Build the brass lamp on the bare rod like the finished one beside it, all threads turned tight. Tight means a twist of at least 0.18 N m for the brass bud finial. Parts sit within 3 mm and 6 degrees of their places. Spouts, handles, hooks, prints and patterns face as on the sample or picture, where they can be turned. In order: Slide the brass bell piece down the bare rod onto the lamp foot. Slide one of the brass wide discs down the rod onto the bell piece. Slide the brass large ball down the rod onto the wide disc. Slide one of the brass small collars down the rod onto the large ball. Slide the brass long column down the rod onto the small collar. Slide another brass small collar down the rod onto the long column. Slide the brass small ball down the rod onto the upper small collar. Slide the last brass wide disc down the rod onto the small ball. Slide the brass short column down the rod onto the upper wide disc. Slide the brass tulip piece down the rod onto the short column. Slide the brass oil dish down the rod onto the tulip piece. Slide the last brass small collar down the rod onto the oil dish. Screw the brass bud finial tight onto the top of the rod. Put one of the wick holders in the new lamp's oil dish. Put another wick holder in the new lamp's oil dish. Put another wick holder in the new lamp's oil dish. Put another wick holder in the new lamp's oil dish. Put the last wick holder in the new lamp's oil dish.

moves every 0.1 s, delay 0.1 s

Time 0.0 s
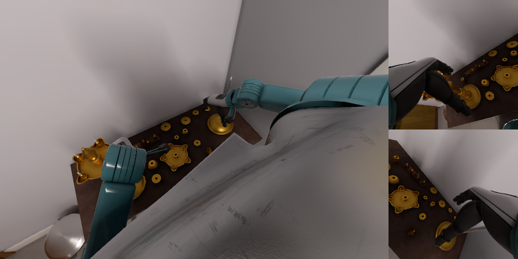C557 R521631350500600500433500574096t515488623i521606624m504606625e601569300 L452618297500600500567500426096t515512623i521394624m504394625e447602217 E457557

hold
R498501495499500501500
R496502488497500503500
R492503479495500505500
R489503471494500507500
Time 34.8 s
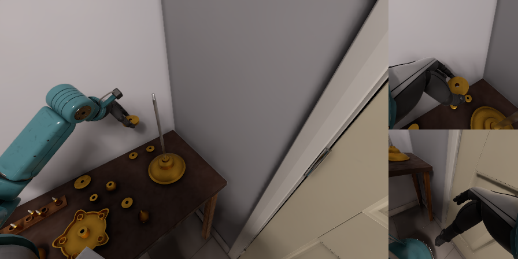C542 R559643238453586522542500591096t515488623i521606624m504606625e574577138 L443582362544587523546499411034t515486624i515421625m506455562e391580283 E524542

L518450506501514500500
L518450504501515499500t503479497
L518451502500517499500
L518455500500518500500
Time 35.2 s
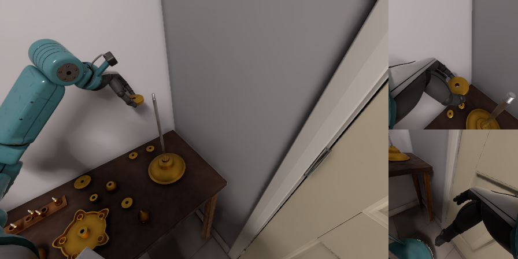C542 R559643238453586522542500591096t515488623i521606624m504606625e574577138 L451562363548587512526500403034t515487624i515421625m506455562e392567296 E524542

L518459497500518500500
L518466493500518499500
L518473490501518499500
L518484487501518499500
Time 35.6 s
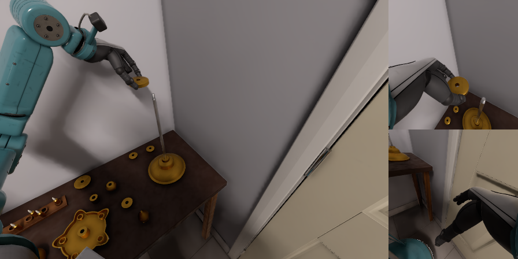C542 R559643238453586522542500591096t515488623i521606624m504606625e574577138 L459548360550587499499500400034t516486624i515421625m506455562e396560304 E524542

L519492485500518500500
L518502484500516500500
L517508484500513500500
L513510487500509499500
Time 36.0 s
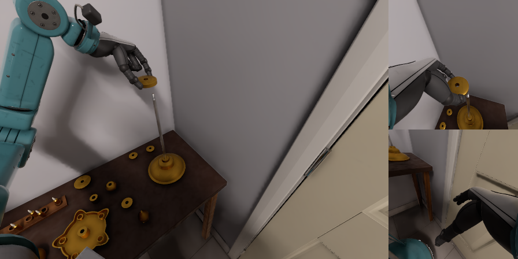C542 R559643238453586521542500591096t515488623i521606624m504606625e574577138 L467548353548587488476500403034t516487624i515421625m506455562e399561305 E524542

L509508491500506499500
hold
L501501499
hold
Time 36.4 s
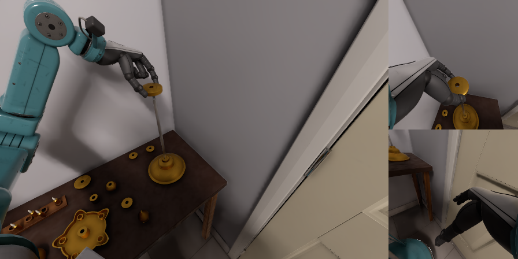C542 R559643238453586522542500591096t515488623i521606624m504606625e574577138 L469550350548587485471500404034t516487624i515421625m506455562e399563305 E524542

hold
L500501500
L500503500
L500504500
L500505500
L500505499
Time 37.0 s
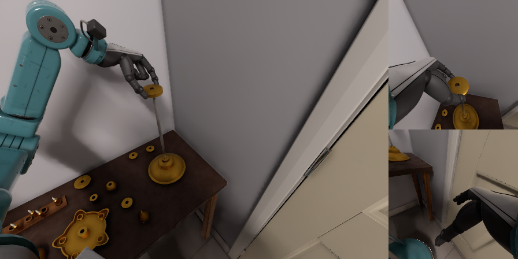C542 R559643238453586521542500591096t515488623i521606624m504606625e574577138 L469552350548587485471500404034t516487624i515421625m506455562e399564304 E524542

L500505499
L500504500
hold
hold
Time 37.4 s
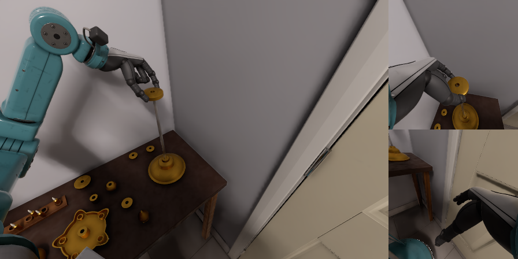C542 R559643238453586521542500591096t515488623i521606624m504606625e574577138 L469554350548586485471500404034t516487624i515421625m506455562e399565303 E524542

hold
L500504500
L500509500
L500513500
